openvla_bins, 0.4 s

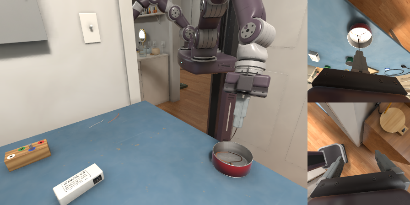R -203 -270 1134, 1 100 -1, -100 1 4, 94. L 216 51 441, -17 98 6, 85 18 -49, 0. Base. Camera 1148, -5 -91 -41

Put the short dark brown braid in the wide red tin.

128 128 128 128 128 128 255 125 139 122 128 128 128 3 128 128 128
